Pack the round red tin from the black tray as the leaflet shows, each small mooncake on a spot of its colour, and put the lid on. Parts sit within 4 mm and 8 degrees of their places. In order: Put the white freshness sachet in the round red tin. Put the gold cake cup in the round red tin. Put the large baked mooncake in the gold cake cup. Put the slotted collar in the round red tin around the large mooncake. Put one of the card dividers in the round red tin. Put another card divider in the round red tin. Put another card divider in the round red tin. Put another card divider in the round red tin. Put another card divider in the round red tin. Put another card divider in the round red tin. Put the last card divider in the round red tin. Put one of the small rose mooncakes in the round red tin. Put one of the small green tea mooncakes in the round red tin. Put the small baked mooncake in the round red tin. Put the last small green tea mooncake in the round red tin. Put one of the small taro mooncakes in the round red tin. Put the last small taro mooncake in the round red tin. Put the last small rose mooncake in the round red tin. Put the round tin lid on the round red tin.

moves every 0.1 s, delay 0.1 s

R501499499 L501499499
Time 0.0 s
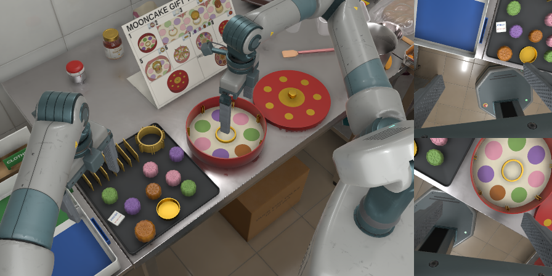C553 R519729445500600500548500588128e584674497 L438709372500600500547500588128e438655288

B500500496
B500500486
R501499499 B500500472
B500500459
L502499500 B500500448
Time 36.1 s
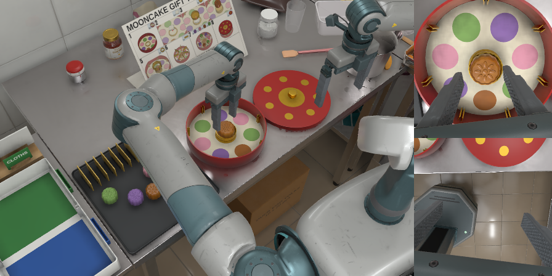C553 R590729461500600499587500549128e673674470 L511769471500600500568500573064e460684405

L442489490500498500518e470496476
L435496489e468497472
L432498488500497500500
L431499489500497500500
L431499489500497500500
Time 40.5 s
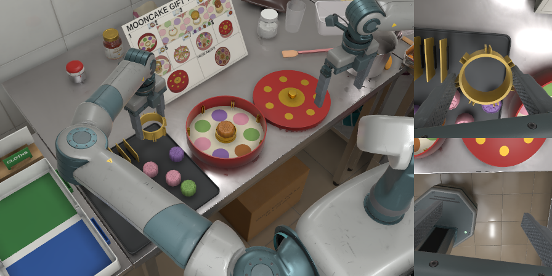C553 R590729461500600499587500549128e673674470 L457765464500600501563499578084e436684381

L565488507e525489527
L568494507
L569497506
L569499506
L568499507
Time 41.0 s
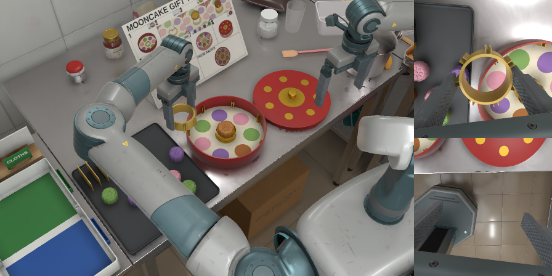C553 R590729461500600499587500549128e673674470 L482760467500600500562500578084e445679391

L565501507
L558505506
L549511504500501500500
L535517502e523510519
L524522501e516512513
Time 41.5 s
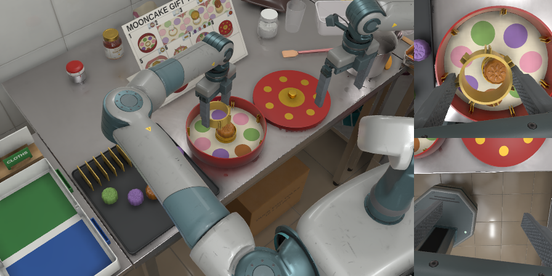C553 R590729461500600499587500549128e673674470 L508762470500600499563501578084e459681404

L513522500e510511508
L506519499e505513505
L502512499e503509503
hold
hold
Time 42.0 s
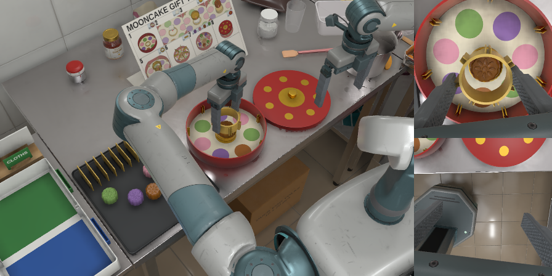C553 R590729461500600499587500549128e673674470 L513770471500600499563501578084e461684406

hold
hold
L499506499
L499513498
L499520498
L499523499
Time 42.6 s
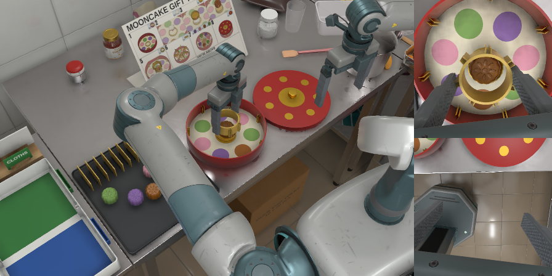C553 R590729461500600499587500549128e673674470 L513772471500600499563501578084e461685406

L500523499501500499500
L499521499
L499517498
L500512498
L500507499
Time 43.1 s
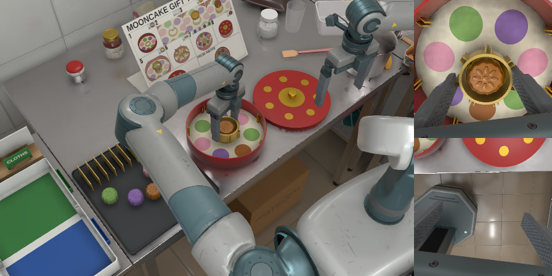C553 R590729461500600499587500549128e673674470 L513781471500600500563500578084e461691406

hold
hold
hold
hold
L499499498500500500512
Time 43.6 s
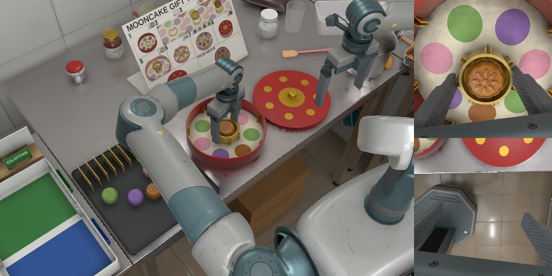C553 R590729461500600499587500549128e673674470 L513783471500600500563500578084e461692406

hold
hold
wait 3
L500488499
L500475499
L499461498
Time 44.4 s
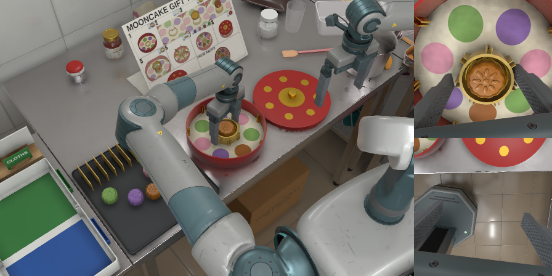C553 R590729461500600499587500549128e673674470 L513783471500600500563500578096e461692406

L496453497
L487456495
L474464492500501500500
L457478488500503500500
L444487485500504500484e468492473
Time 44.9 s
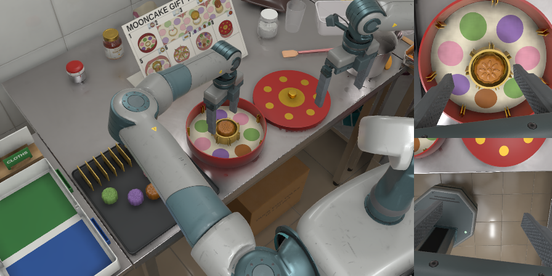C553 R590729461500600499587500549128e673674470 L509767470500600500563500578096e458683403

L435494482500505500500
L431497481500506500468
L430499480500506500500
L429500480500507501484
L429500480500507501500
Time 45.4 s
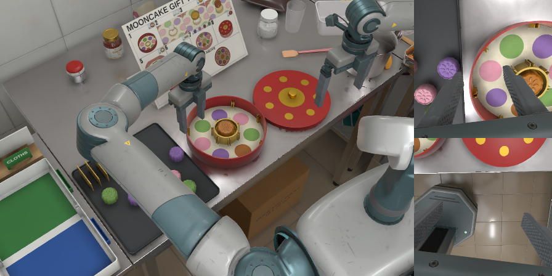C553 R590729461500600499587500549128e673674470 L484764464501600501569499573064e443681390

L428499480499507501484
L429500481499507500500e477504469
L431501481500506500484e480503472
L438505483500505501500
L447510485500504501500
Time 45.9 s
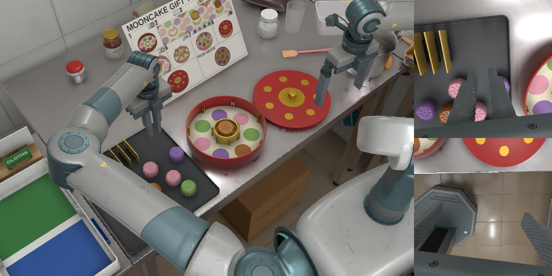C553 R590729461500600499587500549128e673674470 L456764456501600500575500566016e432683375

L460517489500503501500
L472524492
L485525495
L493522496
L498513498
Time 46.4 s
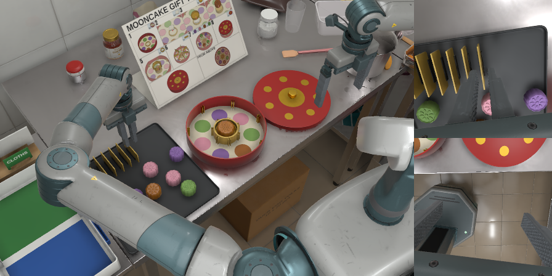C553 R590729461500600499587500549128e673675470 L439772452500600500578500563016e427688369

hold
hold
hold
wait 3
L501499500
hold
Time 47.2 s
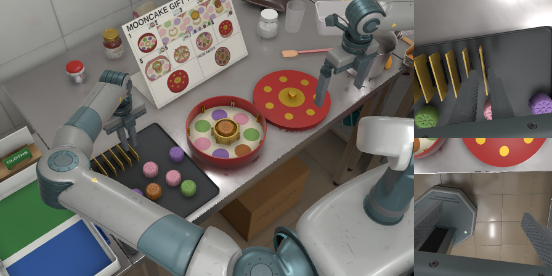C553 R590729461500600499587500549128e673674470 L439775452500600500578500563016e427689369

hold
hold
hold
L500508499
L500516500
L500520500500501499500
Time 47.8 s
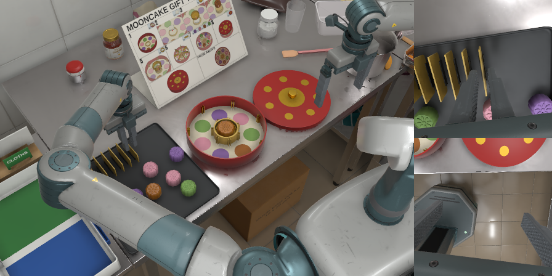C553 R590729461500600499587500549128e673674470 L439777452500600500578500563016e428690370

L501518500
L501512499
hold
hold
L500500499500500500484
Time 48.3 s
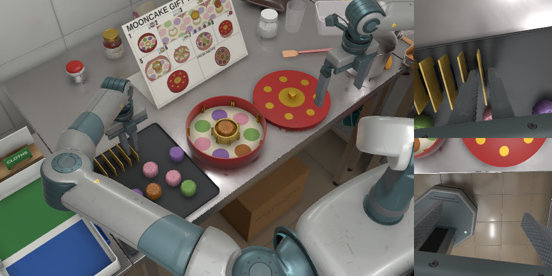C553 R590729461500600499587500549128e673674470 L439782453501600500579500562016e428693370

hold
hold
hold
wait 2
L500489499
L501478499
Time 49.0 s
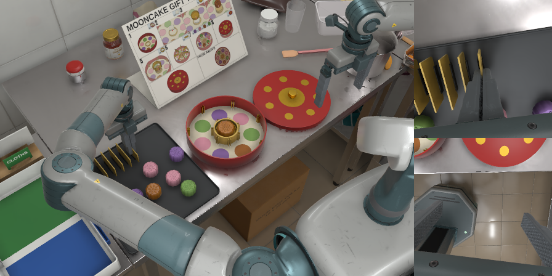C553 R590729461500600499587500549128e673674470 L439782453500600500578500562001e428693370

L502461500
L505450501
L513449506e506473506
L523455512
L537467520500500500500
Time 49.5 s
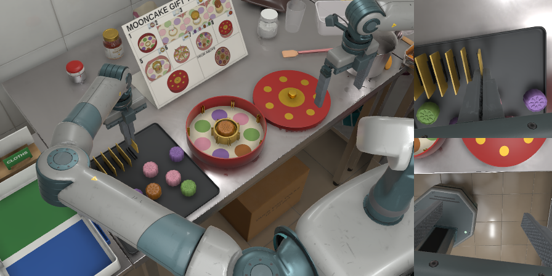C553 R590729461500600499587500549128e673674470 L441768453500600500578500562001e428686370

L548478526
L556487530
L559494532500499500500
L560497533
L561499533e538499542
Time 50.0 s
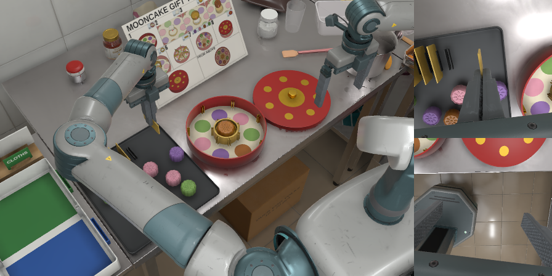C553 R590729461500600499587500549128e673674470 L459759464500600500578500562001e437681382

L560499533
L560499532
L559499532501500500500
L557500530
L550504527
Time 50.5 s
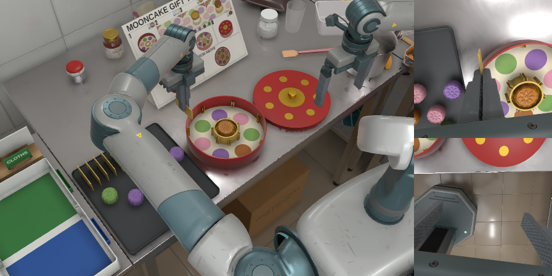C553 R590729461500600499587500549128e673674470 L483759478500600500578500563001e453681399

L542508522
L530515516
L521520510
L511522505
L505519502
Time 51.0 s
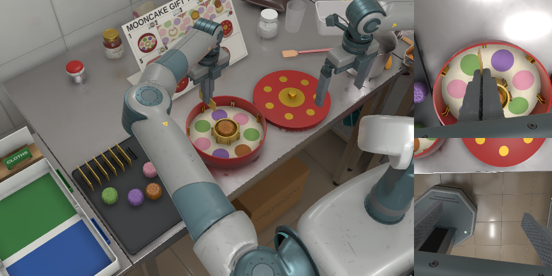C553 R590729461500600499587500549128e673674470 L500763487500600500578500563001e466685409

L502513499
hold
hold
hold
hold
